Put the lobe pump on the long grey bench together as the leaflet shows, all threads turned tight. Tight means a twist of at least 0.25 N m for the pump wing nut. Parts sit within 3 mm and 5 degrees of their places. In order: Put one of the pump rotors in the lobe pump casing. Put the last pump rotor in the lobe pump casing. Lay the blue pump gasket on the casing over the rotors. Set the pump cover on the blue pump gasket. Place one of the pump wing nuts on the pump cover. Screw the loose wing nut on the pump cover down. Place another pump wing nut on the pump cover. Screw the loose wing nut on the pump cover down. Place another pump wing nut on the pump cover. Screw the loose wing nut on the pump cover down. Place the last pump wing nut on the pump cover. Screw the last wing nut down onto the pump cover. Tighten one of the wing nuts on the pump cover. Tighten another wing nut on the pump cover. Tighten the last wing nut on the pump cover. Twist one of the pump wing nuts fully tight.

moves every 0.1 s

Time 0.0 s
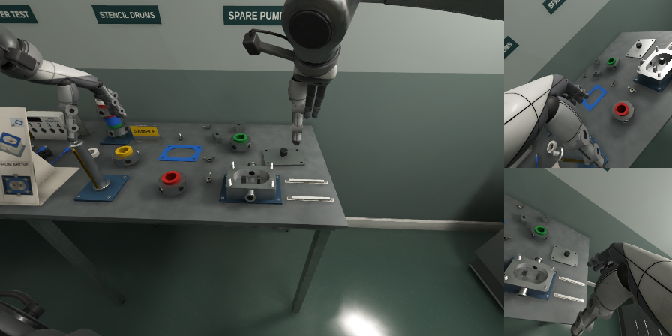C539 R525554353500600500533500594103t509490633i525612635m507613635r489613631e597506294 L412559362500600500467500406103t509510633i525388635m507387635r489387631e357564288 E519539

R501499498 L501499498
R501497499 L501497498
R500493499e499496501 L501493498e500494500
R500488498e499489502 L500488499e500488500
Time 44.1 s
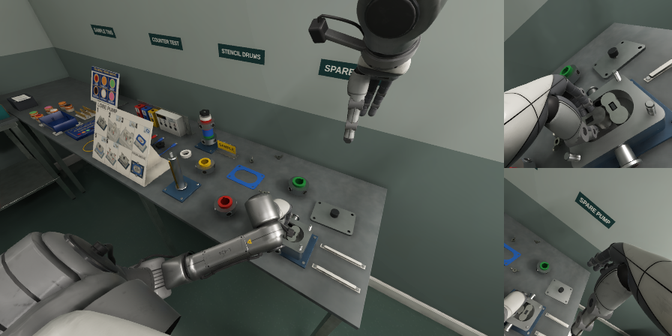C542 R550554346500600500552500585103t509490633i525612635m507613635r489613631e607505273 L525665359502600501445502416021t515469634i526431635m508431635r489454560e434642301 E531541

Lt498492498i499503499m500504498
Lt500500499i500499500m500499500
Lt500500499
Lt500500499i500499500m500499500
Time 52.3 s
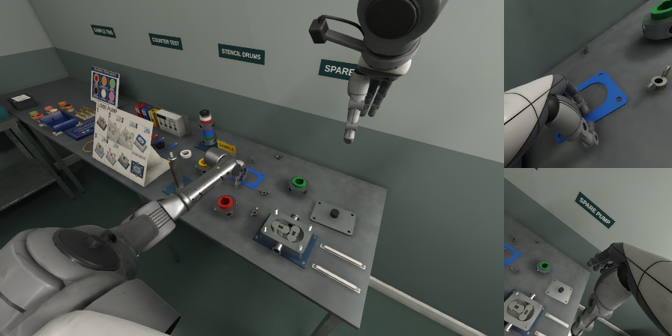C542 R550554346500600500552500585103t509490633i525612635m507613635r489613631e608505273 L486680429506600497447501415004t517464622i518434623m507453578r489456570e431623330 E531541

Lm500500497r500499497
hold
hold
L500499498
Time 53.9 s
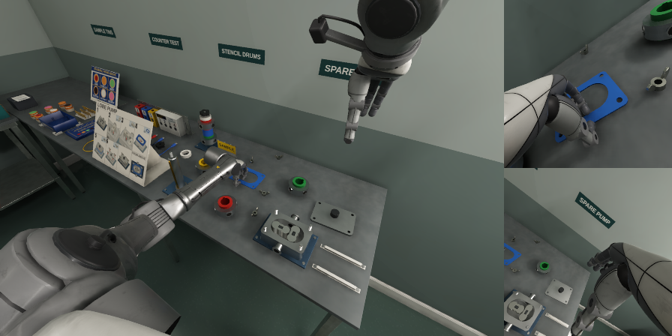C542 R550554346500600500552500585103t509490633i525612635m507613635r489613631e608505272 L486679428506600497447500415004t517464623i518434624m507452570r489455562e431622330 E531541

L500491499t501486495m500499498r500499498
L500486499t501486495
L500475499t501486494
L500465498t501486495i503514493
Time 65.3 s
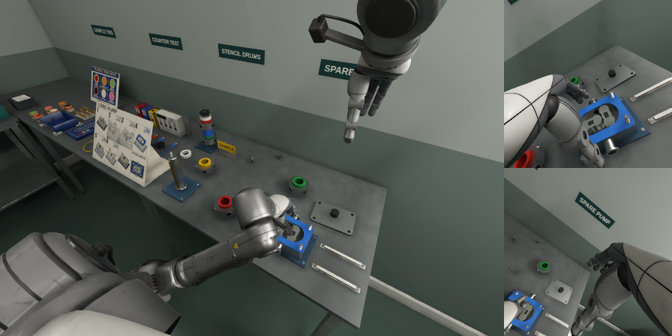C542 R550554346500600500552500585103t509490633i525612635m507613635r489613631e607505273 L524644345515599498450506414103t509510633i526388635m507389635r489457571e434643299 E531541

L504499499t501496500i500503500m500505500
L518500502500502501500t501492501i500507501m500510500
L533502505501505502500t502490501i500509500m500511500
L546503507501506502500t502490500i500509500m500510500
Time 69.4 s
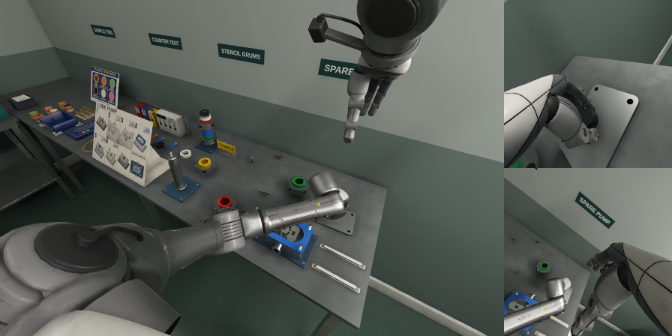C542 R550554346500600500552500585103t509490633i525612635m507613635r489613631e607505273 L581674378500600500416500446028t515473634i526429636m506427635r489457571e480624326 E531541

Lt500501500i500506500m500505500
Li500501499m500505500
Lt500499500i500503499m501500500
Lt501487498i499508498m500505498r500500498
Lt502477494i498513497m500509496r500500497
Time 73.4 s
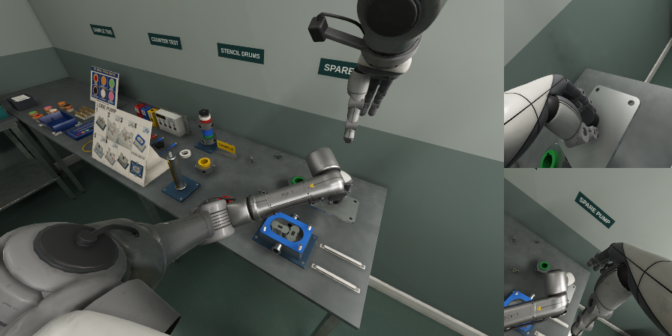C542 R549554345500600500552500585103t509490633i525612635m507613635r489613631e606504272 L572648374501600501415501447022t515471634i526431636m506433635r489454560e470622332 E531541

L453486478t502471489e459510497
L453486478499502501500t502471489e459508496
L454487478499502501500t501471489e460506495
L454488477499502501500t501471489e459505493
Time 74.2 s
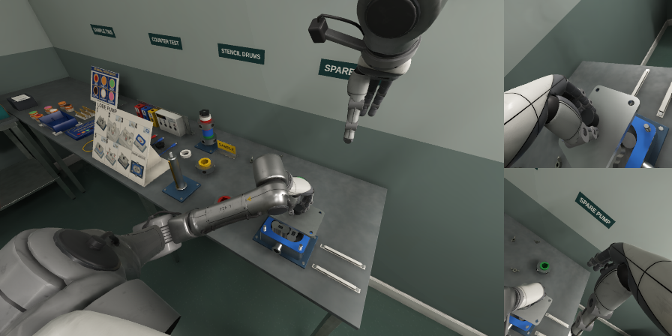C542 R550554345500600500552500585103t509490633i525612635m507613635r489613631e607505272 L536641358501600501413502451022t515471634i526432636m506433635r489454560e435629324 E531541

L483519490t501471490m500511496
L495520496t501470490i496520492
L501511498t501470490
Lt501470489
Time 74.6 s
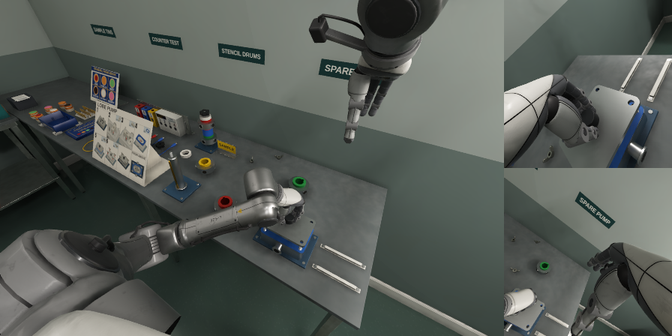C542 R550554346500600500552500585103t509490633i525612635m507613635r489613631e608505272 L530651355500600501412501452022t515471634i526432636m506433636r489454560e429631319 E531541

L500495498t501470489
Lt501470489
Lt501470489
L500496498500500498500t501470489
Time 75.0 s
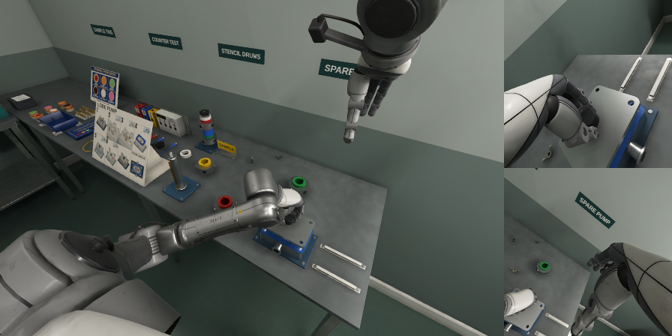C542 R550554345500600500552500585103t509490633i525612635m507613635r489613631e607505272 L530651355500600501412501452022t515471634i526432636m506433636r489454560e429631318 E531541

L500498498501500497500t501470489
L500500497t500470489m501510495
L500501497t500470489
L500501498t500470489
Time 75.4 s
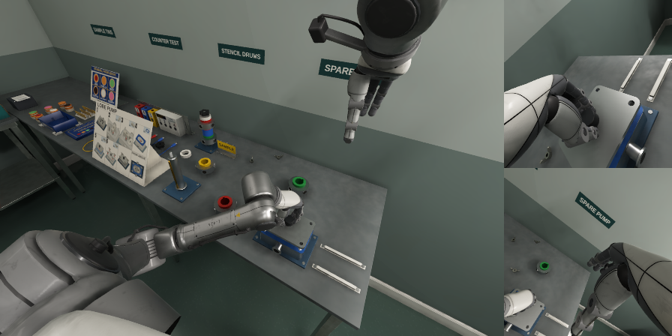C542 R550554346500600500552500585103t509490633i525612635m507613635r489613631e607505272 L530653355503600501412503452022t515471634i526432636m507433635r489454560e428632316 E531541

L500501498t500470489m500510496
L500501498t500470489
L500501498t500470489
L500500498500500500500t500470489
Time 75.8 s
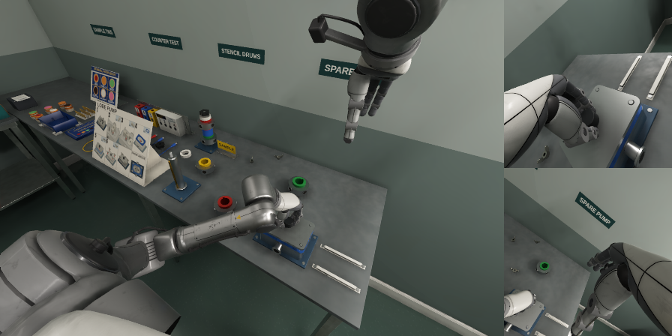C542 R550554346500600500552500585103t509490633i525612635m507613635r489613631e607505272 L530655355503600501412503452022t515471634i526432636m507433636r489454560e427633315 E531541

L500500498t500470489
L500500498t500470489
L500501498t500470489
L500501498t500470489
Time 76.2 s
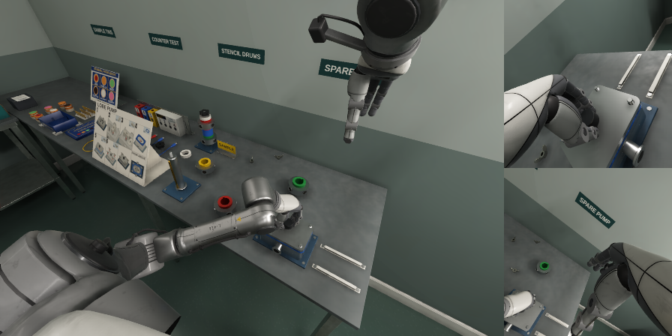C542 R550554346500600500552500585103t509490633i525612635m507613635r489613631e607505272 L530658355503600501412503452022t515471634i526432636m507433636r489454560e427633314 E531541

L500500498t500470489
L500498498t500470489
Lt500470489
Lt500470489
Lt499471489
L500499498t499479494i498515495m500507497
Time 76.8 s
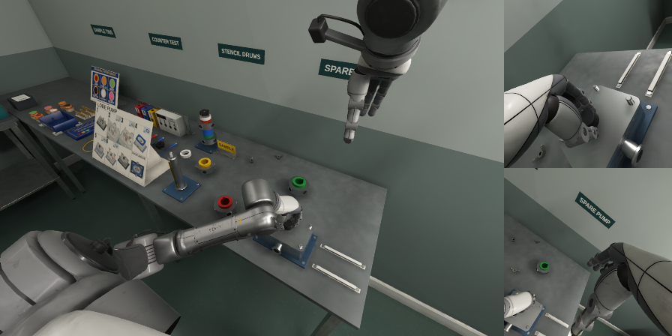C542 R550554346500600500552500585103t509490633i525612635m507613635r489613631e607505273 L530659355503600501412503452022t515471634i526431636m507432636r489454560e427634314 E531541

Lt500494499i499504499m500502499
L500499498t500501500i500499500m500499500
hold
Li499499500m500499500
Lt500500499
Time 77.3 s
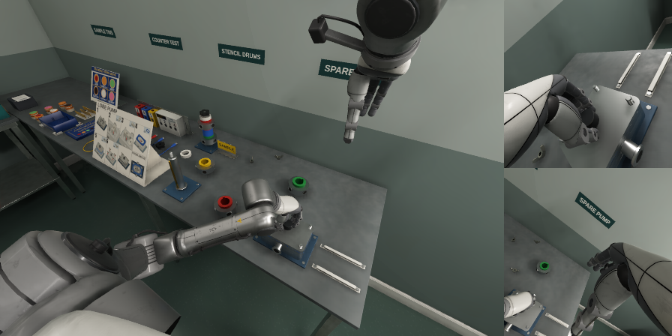C542 R550554346500600500552500585103t509490633i525612635m507613635r489613631e607505273 L530659355503600501412503452027t515473634i526429636m507430636r489454560e427634314 E531541

Lt500503500i499497500m500497500
Lt499505500i500492499m500492500r500501504
Lt499505500i500492499m500491499r500501506
Lt500502500i500496499m500495499r500501506
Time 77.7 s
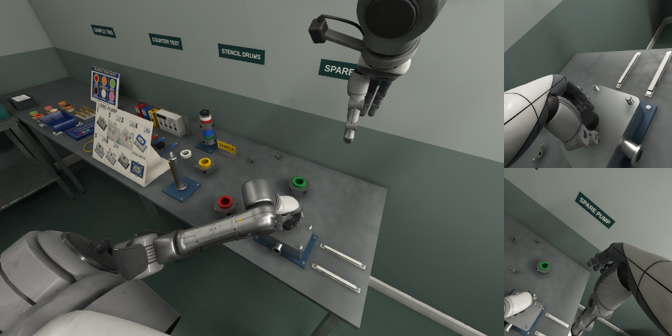C542 R550554346500600500552500585103t509490633i525612635m507613635r489613631e608505273 L530659355503600501412503452040t514478634i525421636m507422635r489455565e427634314 E531541

Lt500499500r500501506
Lr500501505
Lr500501504
Lt500499500
hold
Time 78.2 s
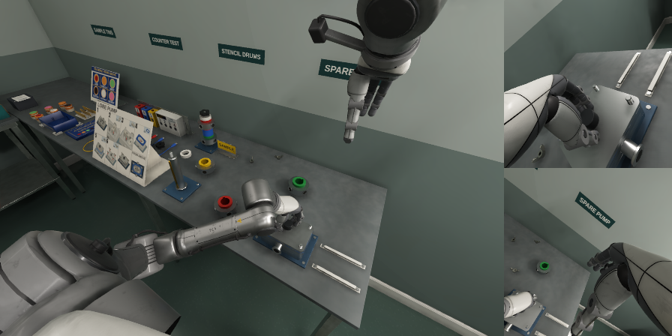C542 R550554346500600500552500585103t509490633i525612635m507613635r489613631e607505273 L530659355503600501412503452038t514477634i525422635m507422635r489456571e427634314 E531541

hold
L500483499t500498500i500501500m500501500
L499467500t501496500i500504500m500504500
L496460504500504500500m500504500
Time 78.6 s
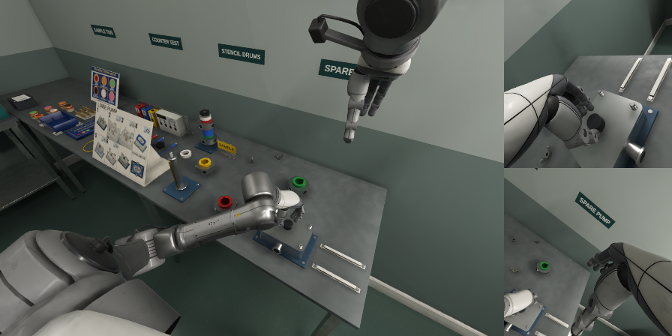C542 R550554346500600500552500585103t509490633i525612635m507613635r489613631e607505273 L530651356503600501412504452033t515474634i525424635m507424635r489456571e428632317 E531541

L490463509500509501500i500501500m500501500
L484479514500514501500t501491498i500503499m500503499r500500498
L480496519500518501500t500499500i501500500m500500501r500501500
L479505521500519500500t500496499i500502500m500502500r500500499
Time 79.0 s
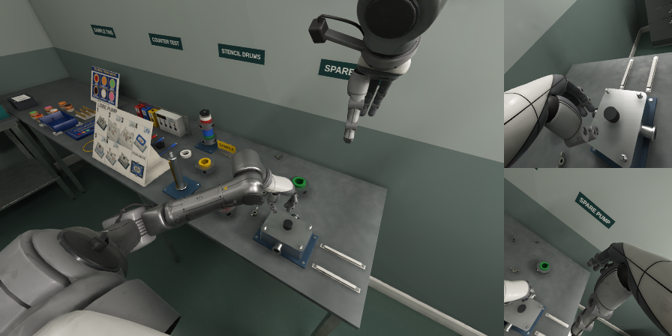C542 R550554346500600500552500585103t509490633i525612635m507613635r489613631e608505273 L523644363502600501404502473026t515469634i526426635m507426635r489457571e421622326 E531541

L479506521500519500500t499504501i500499501m500500501r500500501
L479506520500518501500i500500501
L479507520500518501500
L479507520500519501500i500501500e493481512
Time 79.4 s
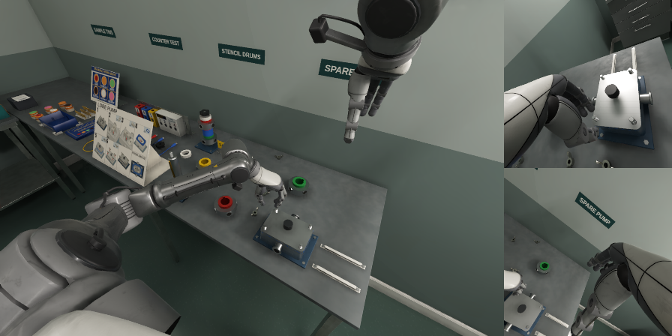C542 R550554346500600500552500585103t509490633i525612635m507613635r489613631e608505273 L514648372501600501400501500029t515472634i526426636m507426636r489457571e413612332 E531541

L479506520500519500500
L479506519500518501500
L480506518500517501500
L484505515500515501500
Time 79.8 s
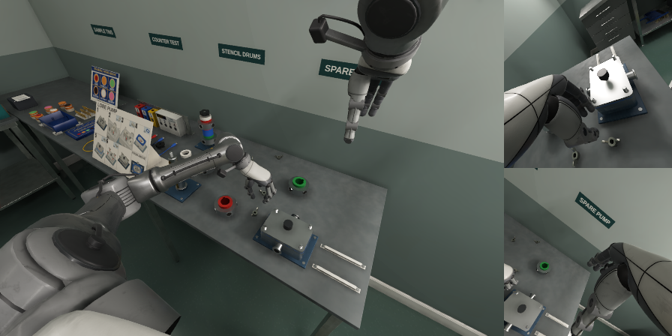C542 R550554346500600500552500585103t509490633i525612635m507613635r489613631e608505273 L505651380501600500403501526029t515472634i526427636m507426636r489457571e412605336 E531541

L488503511500511501500
L493501505500506501500
hold
hold
hold
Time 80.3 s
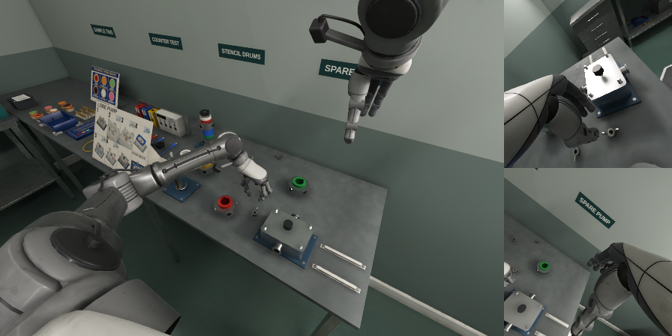C542 R550554346500600500552500585103t509490633i525612635m507613635r489613631e608505273 L503652383500600500406500533029t515472634i526427636m507426636r489457571e413603338 E531541

hold
hold
L501500499
hold
L501499498
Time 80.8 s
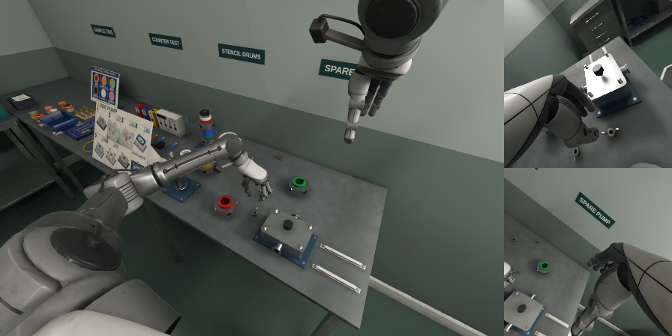C542 R550554346500600500552500585103t509490633i525612635m507613635r489613631e608505273 L503652383500600500406500533029t515472634i526427636m507426636r489457571e413603338 E531541

hold
hold
L500511498500499500500
L500523498500498500500
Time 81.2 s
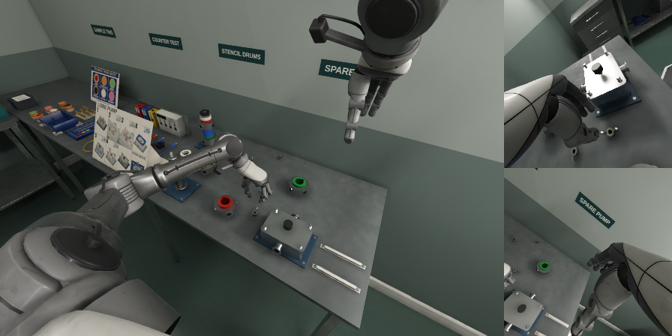C542 R550554346500600500552500585103t509490633i525612635m507613635r489613631e608505273 L503654383500600500405500533029t515472634i526427636m507426636r489457571e413604338 E531541

L499531498500497500500
L499534499501497500500
L500535497
L500531498501499500500
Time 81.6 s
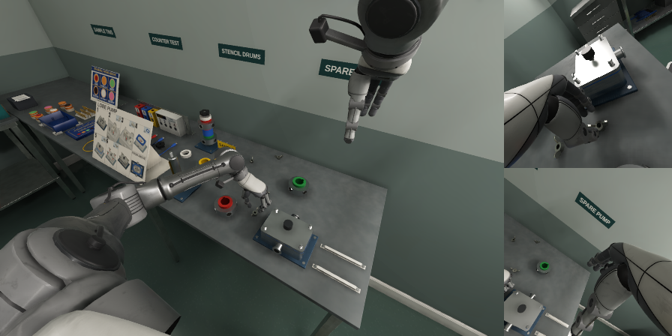C542 R550554346500600500552500585103t509490633i525612635m507613635r489613631e608505273 L503670382500600500404500529029t515472634i526427636m507426636r489457571e415610334 E531541

L500525498
L500518499
L500509498
hold
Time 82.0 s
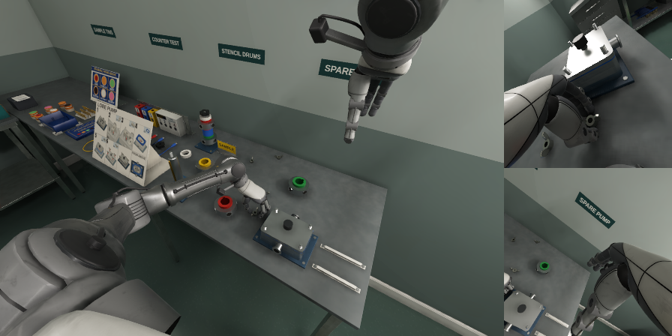C542 R550554346500600500552500585103t509490633i525612635m507613635r489613631e608505273 L503677382500600500404500529029t515472634i526427636m507426636r489457571e417613333 E531541

hold
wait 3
Lt501496500i500505500m500504500
Lt501495500i500506500m500506500
Lt501495500i500506500m500506500
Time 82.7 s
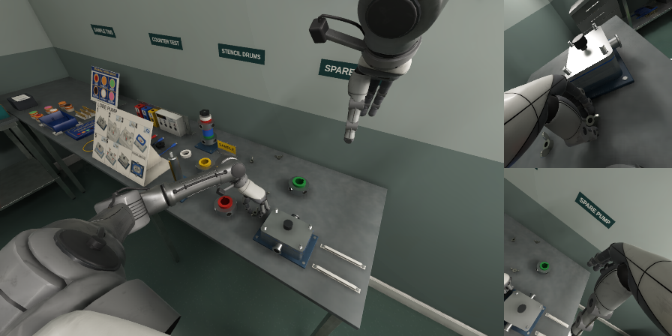C542 R550554346500600500552500585103t509490633i525612635m507613635r489613631e608505273 L502677382500600500404500529022t515469634i526431636m507430636r489457571e417613333 E531541

Lt501496500i500506500m500506500
Lt501496500i500506500m500506500
Lt501496500i500507499m500506499
Lt500501500i500507499m500501499
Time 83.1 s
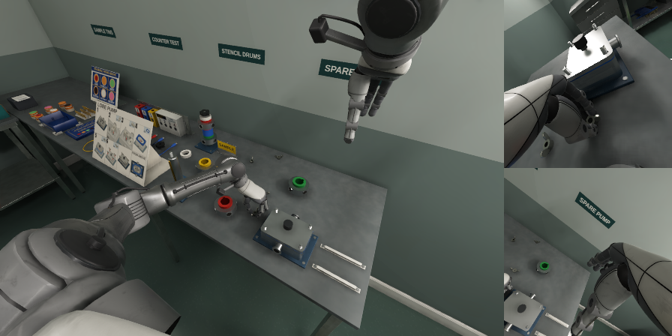C542 R550554346500600500552500585103t509490633i525612635m507613635r489613631e608505273 L503677382500600500404500529013t516466635i526437636m507436636r489457571e417613333 E531541

Lt501494498i499503499m500503498
Lt502485495i498505498m500506497r500500497
Lt502482494i498505497m500507497
Lt501484495i499507497r500500497
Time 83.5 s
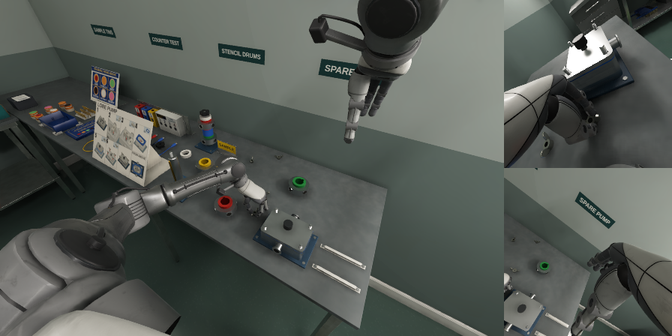C542 R550554346500600500552500585103t509490633i525612635m507613635r489613631e608505273 L502677382500600500404500529010t516464634i525438636m507437635r489457569e417613333 E531541

Lt501486496i499508497r500500497
Lt501486496m499508497r500500497
Lt501485496r500500497
Lt501484495r500499497
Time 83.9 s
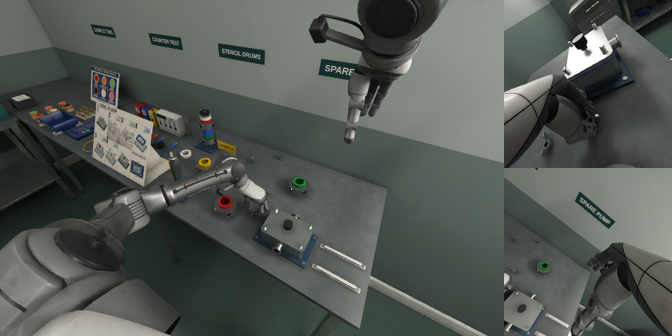C542 R550554346500600500552500585103t509490633i525612635m507613635r489613631e608505273 L503677382500600500404500529010t516464634i526438635m506437635r489457565e417613333 E531541

L501492499t501484495r500499497
L501478499t501484494i498508497m500508496r500499497
L503465498500498500500t501484495
L507458495500494500500t501484495r500499498
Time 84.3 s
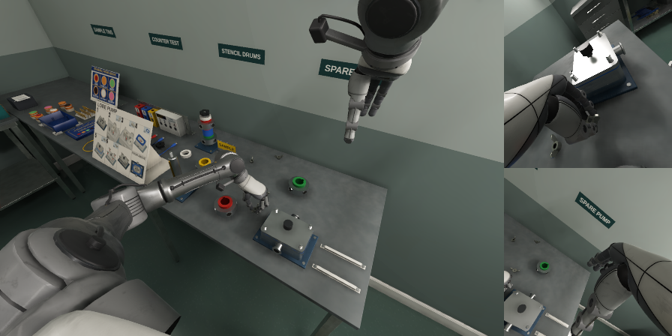C542 R550554346500600500552500585103t509490633i525612635m507613635r489613631e608505272 L503669382500600500404500528010t516464634i526438635m507437635r489455562e415610334 E531541

L513459492500490500500t501483494i498509497m500509496
L519465489500486500500t502480494i498510497m499510496r500498499
L522471488500484500500t502479493
L523473488500483500500t502480493i497510496m499510495
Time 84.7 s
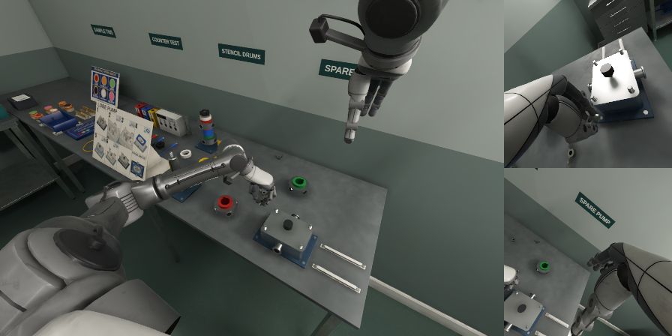C542 R550554346500600500552500585103t509490633i525612635m507613635r489613631e608505273 L510654379500600501400500509009t516463634i526438636m506437635r489453560e413609334 E531541

L523474488500483499500t502480493m500511495
L523474488500483499500t502480493
L521483488500484500500t501480493
L517501490500487500500t501480493
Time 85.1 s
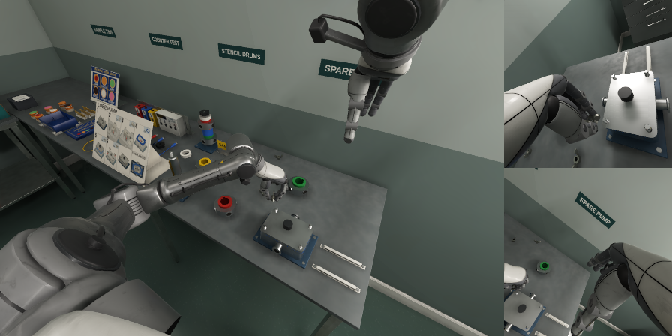C542 R550554346500600500552500585103t509490633i525612635m507613635r489613631e608505273 L519644374500600500401500485009t516464634i525438635m507437635r489453560e418612334 E531541

L512516493500492500500t501480493
L505523497t501480493
L501519498t501480493
L500508498t501480493
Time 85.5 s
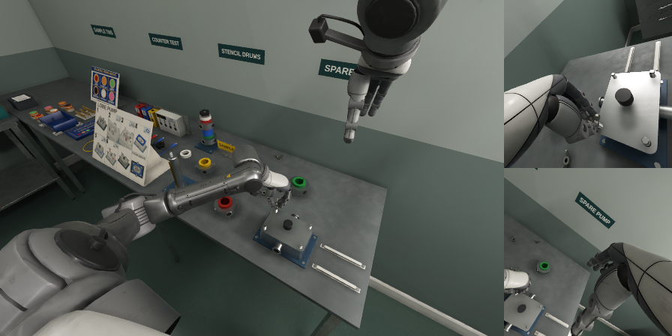C542 R550554346500600500552500585103t509490633i525612635m507613635r489613631e607505273 L522652373500600500403500478009t516464634i525438635m507437635r489453560e420617331 E531541

L500501499t501480493
Lt501480493
Lt501480493
L500500498t501480493
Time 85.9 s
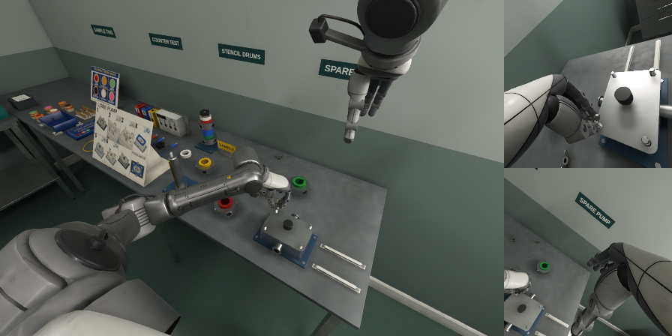C542 R550554346500600500552500585103t509490633i525612635m507613635r489613631e608505273 L522653373500600500403500478009t516464634i525438635m507437635r489453560e420617331 E531541

L500502498t501480493
L500504498t501480493
L500505499t501480493
L500505499t501480493
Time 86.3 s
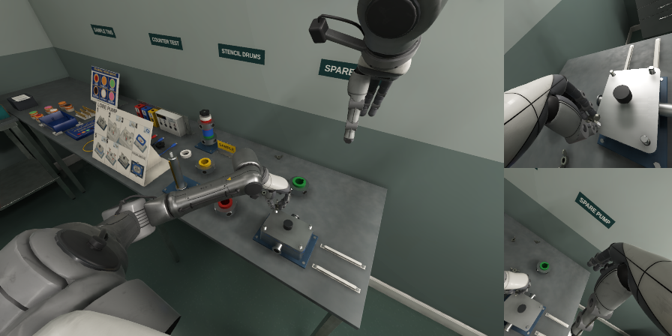C542 R550554346500600500552500585103t509490633i525612635m507613635r489613631e608505273 L522655373500600500403500478009t516464634i525438635m507437635r489453560e420618330 E531541

L500504498t501480493
L500504498t501480493
L501505499t500480493
L501504499t500480493
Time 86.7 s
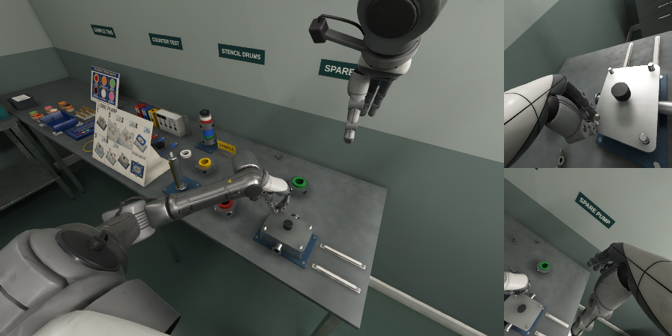C542 R550554346500600500552500585103t509490633i525612635m507613635r489613631e608505273 L522657373500600500403500478009t516464634i525438635m507437635r489453560e420619329 E531541

Lt500480493
Lt500480493
Lt500480493
Lt500480493
L500499499501506500500t500480493
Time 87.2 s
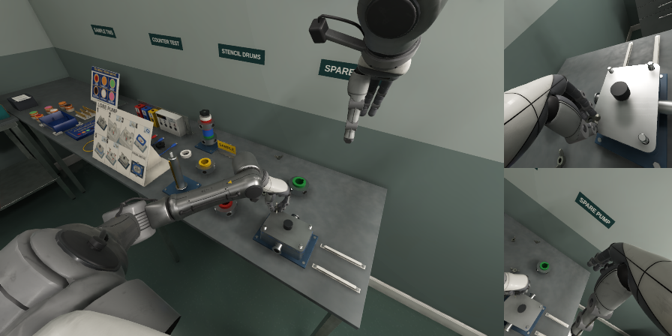C542 R550554346500600500552500585103t509490633i525612635m507613635r489613631e608505273 L522658373500600501402500478009t516464634i525438635m507438635r489453560e420619329 E531541

L500500499500520500500t500479493e502487514
L500500499500532500500t500480493
L500500499500536500500t500480493
L501500500500537500500t500480493
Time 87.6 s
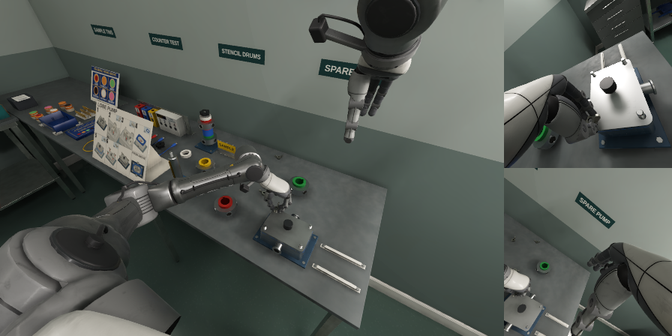C542 R550554346500600500552500585103t509490633i525612635m507613635r489613631e608505273 L522658373501600501403500523009t516464634i525438635m506438635r489453560e422611337 E531541

L501500500500537500500t500480492
L501499499500530500500t500479493
L501499499499516500500t500480493
Lt500480493
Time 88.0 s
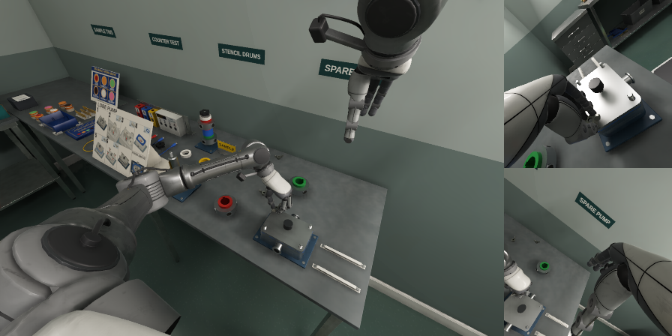C542 R550554346500600500552500585103t509490633i525612635m507613635r489613631e608505273 L522658373501600500416501554009t516464634i525438635m507438635r489453560e428605343 E531541

Lt500479493i499509497
Lt500479493
L500499499t500488496i499505498m500505497
L500498500499500498500t500499500i499500500m500501500
